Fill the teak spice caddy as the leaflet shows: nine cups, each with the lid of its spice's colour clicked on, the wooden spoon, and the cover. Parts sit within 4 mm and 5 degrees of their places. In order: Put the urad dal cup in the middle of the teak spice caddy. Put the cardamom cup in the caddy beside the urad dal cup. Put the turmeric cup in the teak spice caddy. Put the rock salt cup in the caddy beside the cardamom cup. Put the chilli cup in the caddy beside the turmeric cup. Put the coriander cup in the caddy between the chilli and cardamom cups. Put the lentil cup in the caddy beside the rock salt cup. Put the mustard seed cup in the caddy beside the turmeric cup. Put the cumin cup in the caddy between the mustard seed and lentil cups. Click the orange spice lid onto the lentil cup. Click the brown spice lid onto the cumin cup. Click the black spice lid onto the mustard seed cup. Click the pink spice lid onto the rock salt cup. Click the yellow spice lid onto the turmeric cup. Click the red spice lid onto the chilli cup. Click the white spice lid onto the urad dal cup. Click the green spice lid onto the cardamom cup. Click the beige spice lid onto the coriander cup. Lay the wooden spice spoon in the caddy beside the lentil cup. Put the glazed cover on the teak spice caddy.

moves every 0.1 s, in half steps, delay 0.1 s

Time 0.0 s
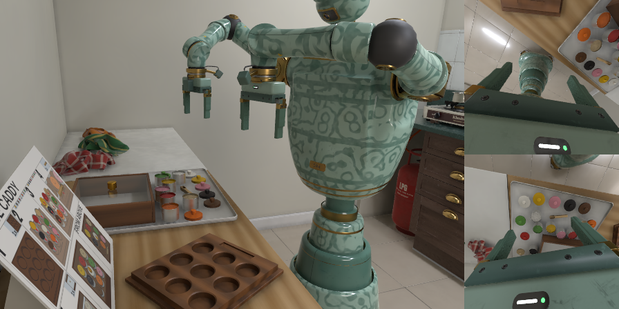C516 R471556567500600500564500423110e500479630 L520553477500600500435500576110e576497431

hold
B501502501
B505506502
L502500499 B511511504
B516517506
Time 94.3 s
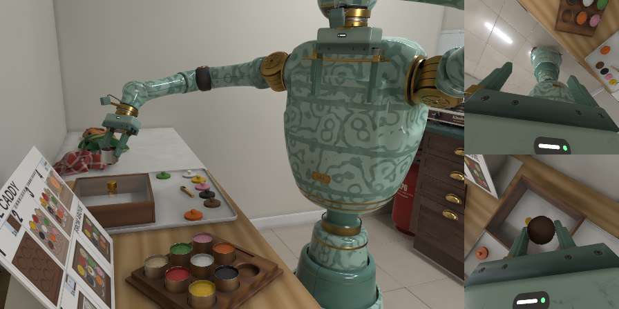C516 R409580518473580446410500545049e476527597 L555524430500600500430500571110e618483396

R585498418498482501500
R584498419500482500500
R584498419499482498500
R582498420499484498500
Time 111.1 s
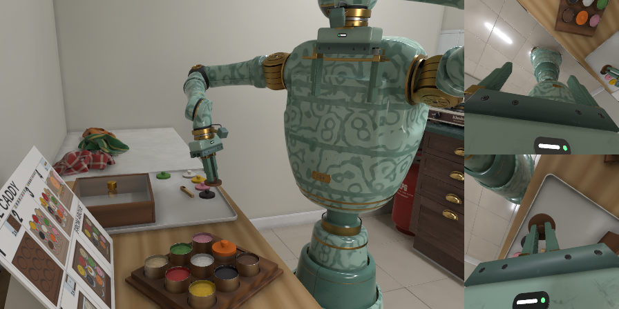C516 R488596513521597487447500415014e472526590 L555524430500600500430500571110e618483396

R528484395
R528494392
R528498392
R527498390
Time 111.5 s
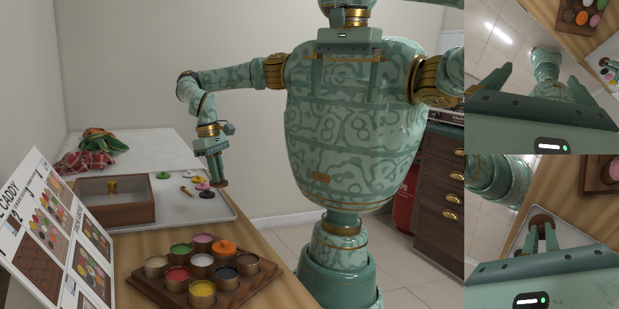C516 R494591492522597488448501415014e464531568 L555524430500600500430500571110e618483396

R527500390
R527500390
R526500391
R527500393
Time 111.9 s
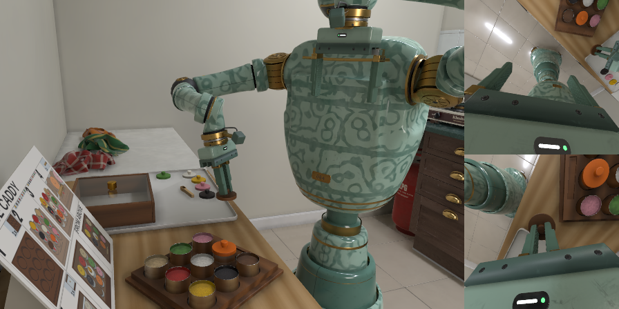C516 R500591466522597488448501415014e465535538 L555524430500600500430500571110e618483396

R527500393
R526502391
R527510393
R527520397
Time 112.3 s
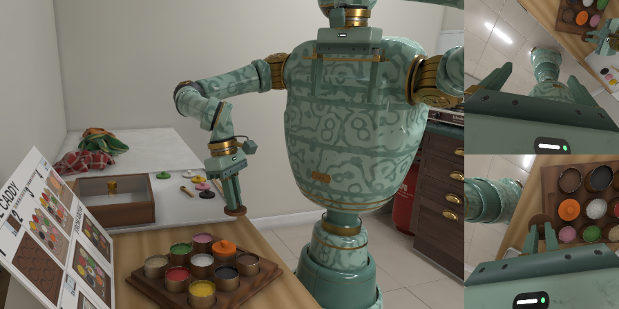C516 R505591447522597488448501415014e470535522 L555524430500600500430500571110e618483396

R521530412
R516538432
R510538454
R506530472
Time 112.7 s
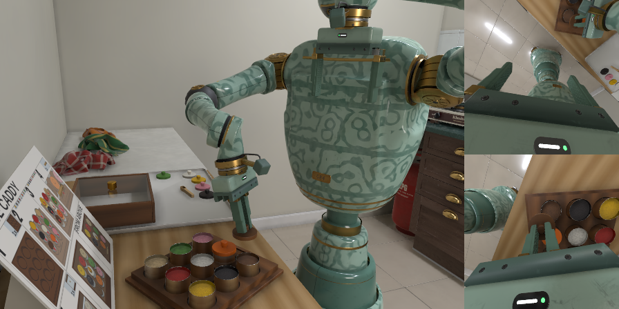C516 R510597428522597488448502415014e481537505 L555524430500600500430500571110e618483396

R502516487
hold
hold
hold
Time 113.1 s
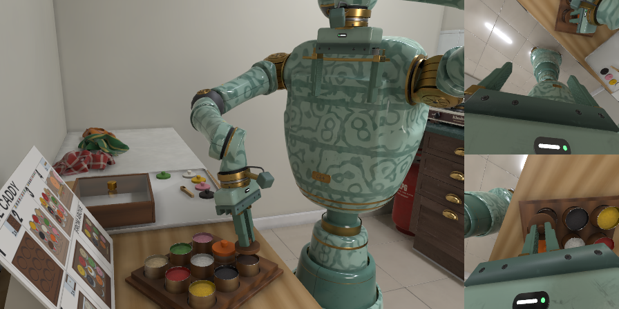C516 R510601425522597487448500415014e485539502 L555524430500600500430500571110e618483396

R500500500
R499502498
R502506490
R504510482
R503518485
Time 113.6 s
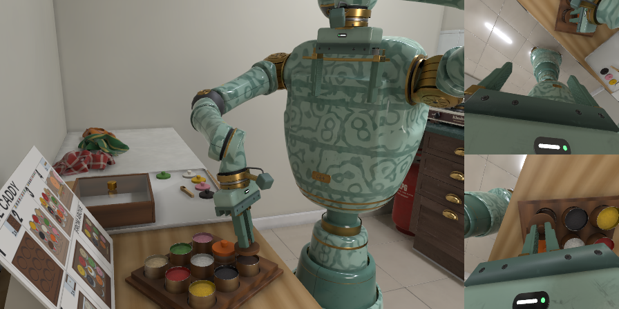C516 R510602423522597487448501415014e487539500 L555524430500600500430500571110e618483396

R501526493
R500524500
R501518502
R501512502
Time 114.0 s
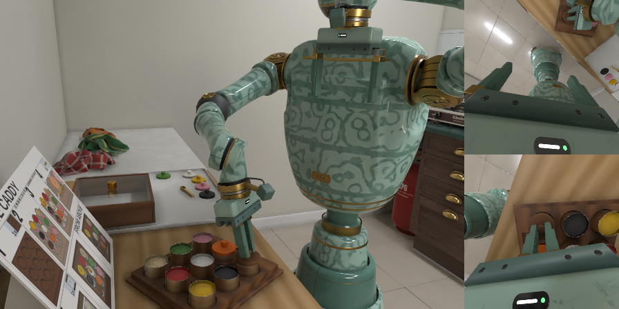C516 R511606421522597487448501415014e488541499 L555524430500600500430500571110e618483396

R500514500
R500518500
R500520500
hold
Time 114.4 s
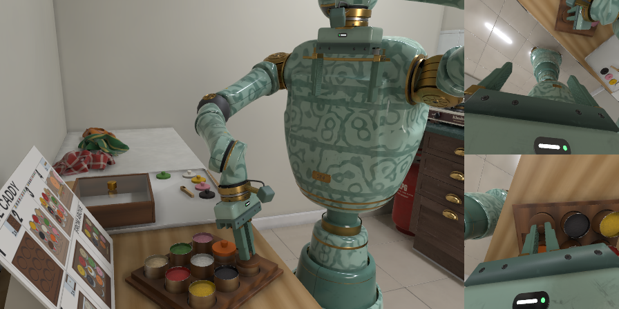C516 R511607421522597487448500415014e489542499 L555524430500600500430500571110e618483396

hold
R500510500
R500502500501500502514
hold
R501500502
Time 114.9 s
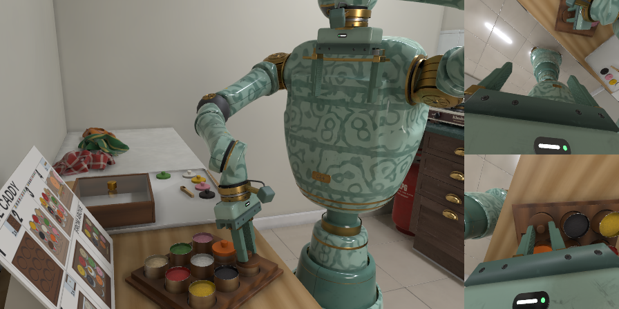C516 R510607421521597487448500415028e489541499 L555524430500600500430500571110e618483396

hold
R501498502
R500482500
R498462505
R494456531499502498500
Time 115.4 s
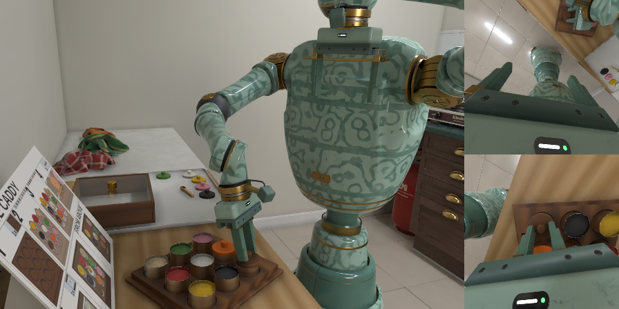C516 R511606421521597487448500415028e488541499 L555524430500600500430500571110e618483396

R486462559
R480478586499500498500
R476490599499500498508
R475498606500500496500
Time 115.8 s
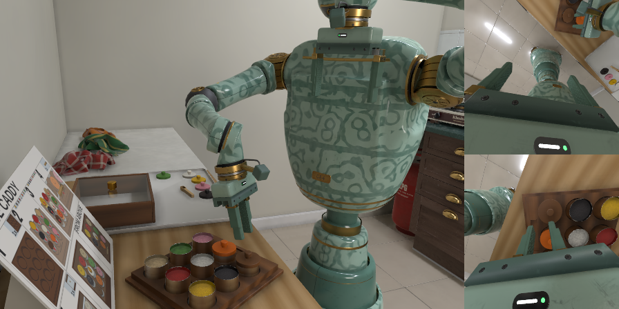C516 R507598434521597486447499415031e475538514 L555524430500600500430500571110e618483396

R474498609
R474500609e461506605
R474500609501500497500
R474500609
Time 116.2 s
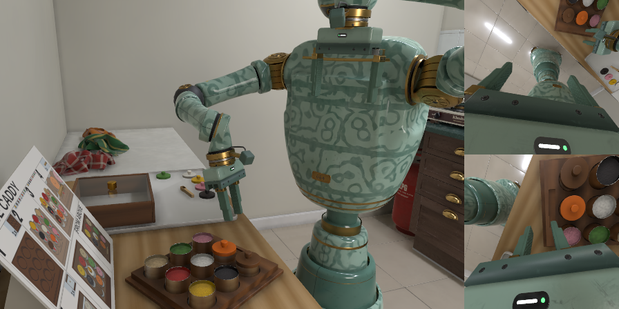C516 R503598454523596485447499415036e468538530 L555524430500600500430500571110e618483396

R474500609501500497500
R476500608
R476500608501500497500
R474500609
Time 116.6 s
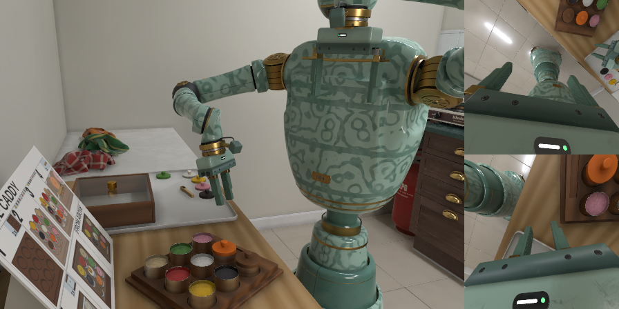C516 R497598476524596484447500415036e464537553 L555524430500600500430500571110e618483396

R474500609500500496500
R474500609
R474500609
R476502608499498498500
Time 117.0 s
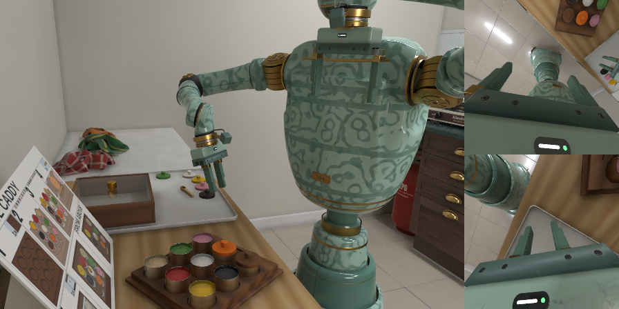C516 R492598498526595483447500415036e467532577 L555524430500600500430500571110e618483396

R476506608
R475516606501500497500
R477526601501500497500
R481538583501500497500
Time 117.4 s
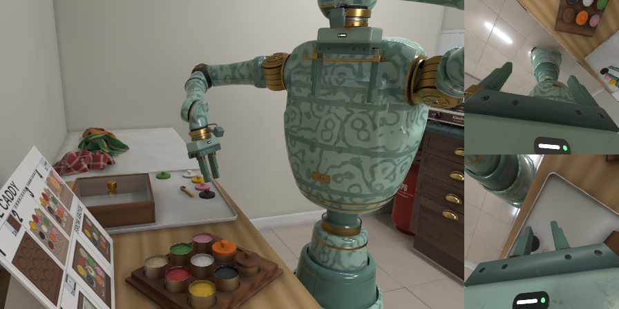C516 R487599520527595483447499415036e476524598 L555524430500600500430500571110e618483396

R486544562
R490540541
R494530528500500500500
R497516515
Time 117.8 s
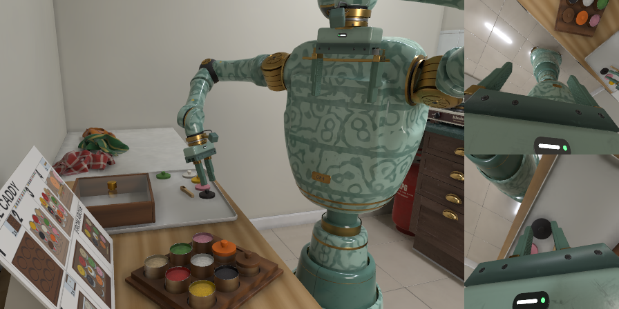C516 R483608534528595483447500415036e482520605 L555524430500600500430500571110e618483396

hold
hold
hold
hold
R499514498499500498500
